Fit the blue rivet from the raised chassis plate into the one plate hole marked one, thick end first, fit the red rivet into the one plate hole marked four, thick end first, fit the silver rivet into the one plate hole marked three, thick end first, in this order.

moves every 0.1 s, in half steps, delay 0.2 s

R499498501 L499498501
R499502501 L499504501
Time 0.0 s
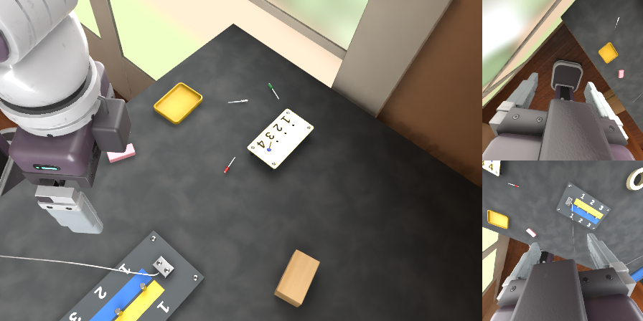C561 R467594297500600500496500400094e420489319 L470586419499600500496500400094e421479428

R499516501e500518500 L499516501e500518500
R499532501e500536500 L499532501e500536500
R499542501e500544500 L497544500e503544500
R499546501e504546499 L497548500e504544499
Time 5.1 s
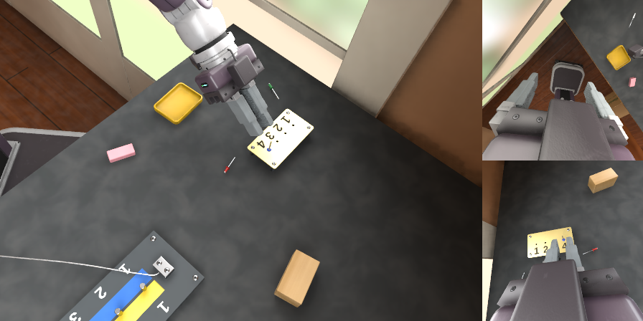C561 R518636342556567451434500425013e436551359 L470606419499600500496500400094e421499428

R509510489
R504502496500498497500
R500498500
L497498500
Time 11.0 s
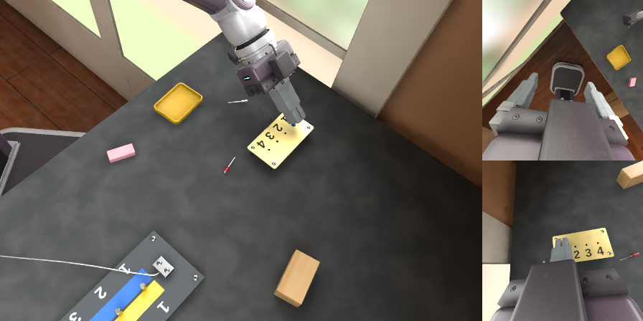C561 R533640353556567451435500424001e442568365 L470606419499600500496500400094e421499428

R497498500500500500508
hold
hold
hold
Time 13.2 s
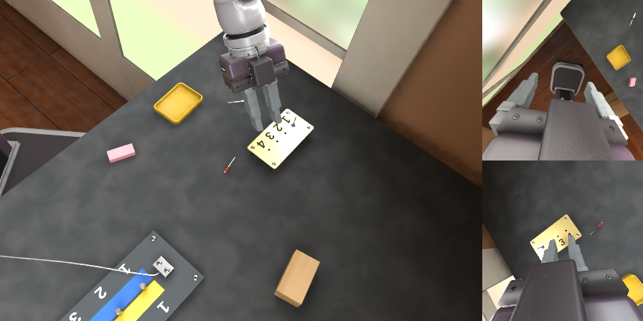C561 R516636345524588460405513472035e443550356 L470606419499600500496500400094e421499428

R454512455541560508500e510482438 Le503504500
R458514459537556506500e507486441
R464516465530548505500e501498449
R472516471524538505503e501504458 Le503504500
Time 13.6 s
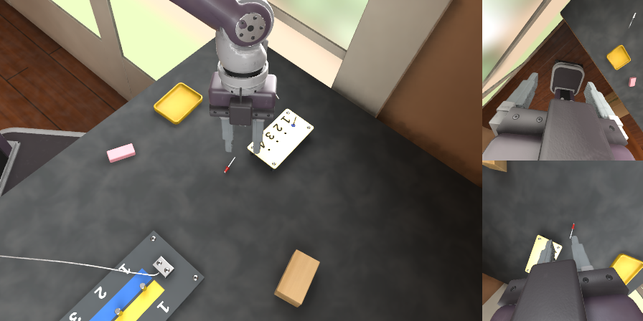C561 R506639335505598483403508521035e444546343 L470606419499600500496500400094e421499428

R479516481517526503500
R486516488510516502500
hold
R497502500501502499500
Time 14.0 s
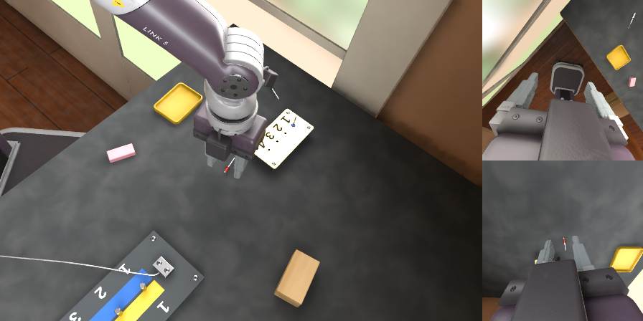C561 R501644329500600499411501546038e444547336 L470606419499600500496500400094e421499428

R499498501
R497498500500500500500
hold
hold
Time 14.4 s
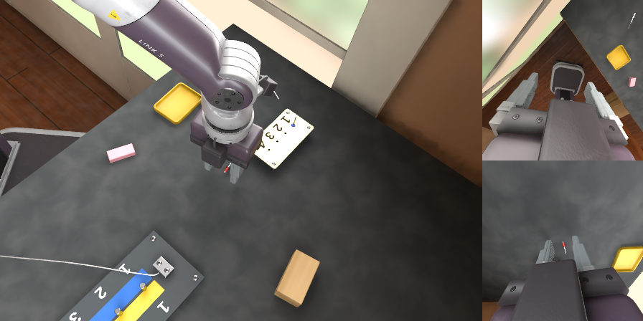C561 R501645329500600500412500548038e444547335 L470606419499600500496500400094e421499428

hold
hold
hold
R499498501
R500498503
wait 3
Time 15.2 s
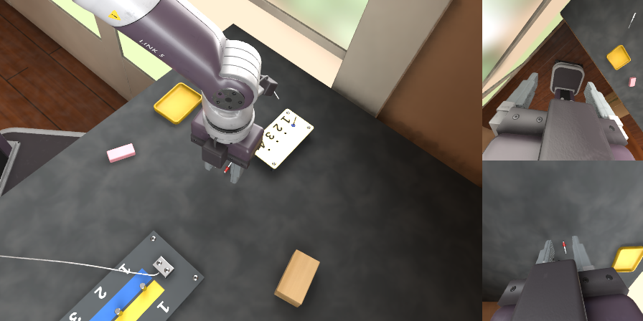C561 R501645329500600500412500547038e444547336 L470606419499600500496500400094e421499428

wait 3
R496506498500500500473
R496514498
R496518498
R496516498
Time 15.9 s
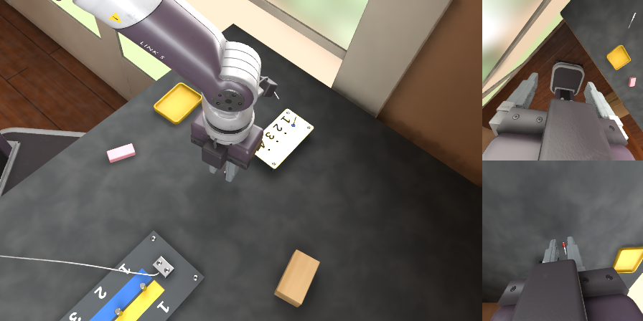C561 R501646329500600500412500547011e444548335 L470606419499600500496500400094e421499428

R497512500
R499508501
R500504500
R500502500500500500503
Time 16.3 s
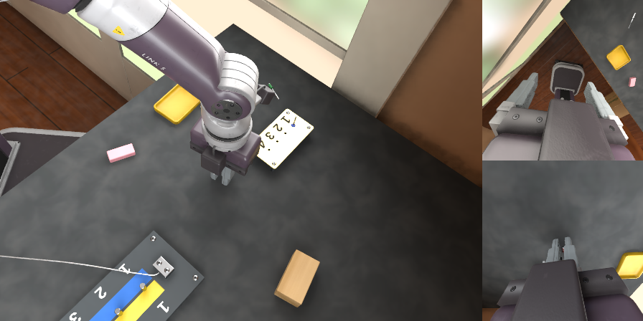C561 R500650329500600500412500547011e445551335 L470606419499600500496500400094e421499428

R497502500
hold
R500502500500500500495
hold
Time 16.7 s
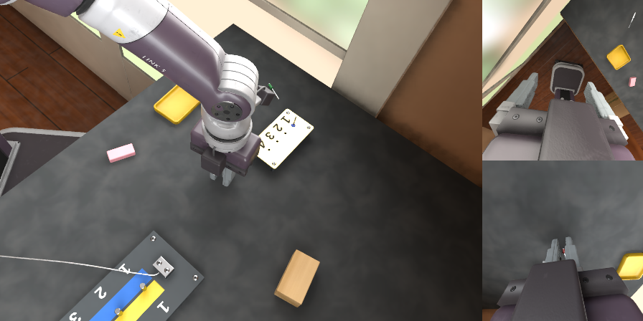C561 R501650329500600500412500547014e445552335 L470606419499600500496500400094e421499428

hold
hold
hold
R497500500500500500492
hold
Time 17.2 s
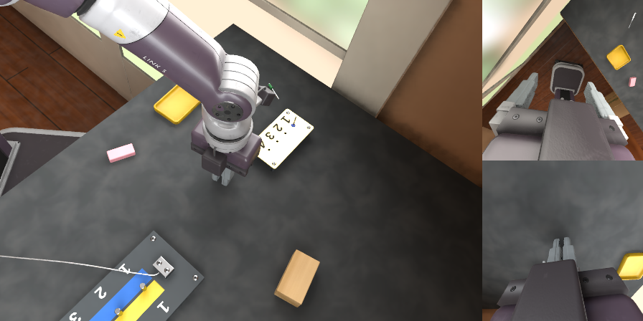C561 R501650329500600500412500547008e445552335 L470606419499600500496500400094e421499428

hold
hold
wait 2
R493488501500492500500
R490478501500482500500
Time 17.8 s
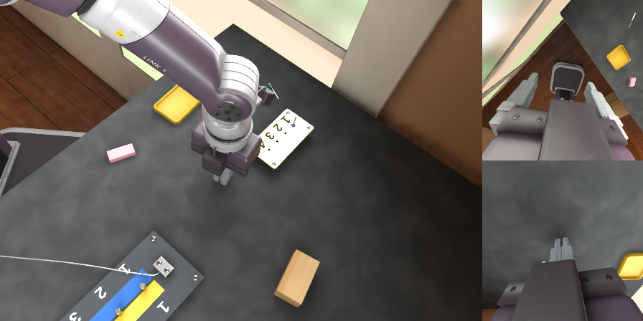C561 R501650329500600500412500547003e445552335 L470606419499600500496500400094e421499428

R489476503500470500500
R484484501500456500500
R480492502500442500500
R477496502500434500500
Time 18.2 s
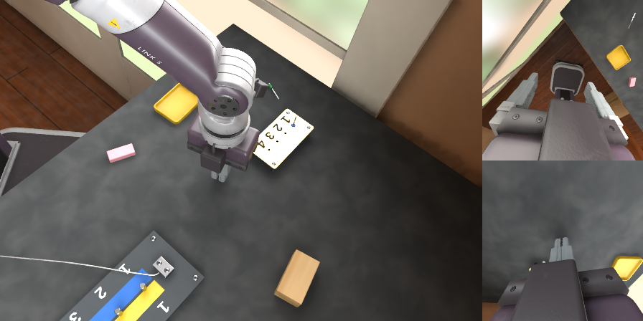C561 R499647329500600500405500530003e444546335 L470606419499600500496500400094e421499428

R477496502500436500500
R479498501500440500500
R483502502500448500500
R486506503500458503500
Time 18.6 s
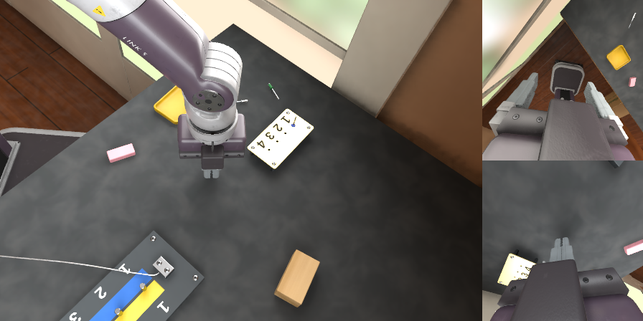C561 R495646329501600500402501482003e442542335 L470606419499600500496500400094e421499428

R490510501499472501500
R493514501500484500500
R494512500500492500500
R497508500
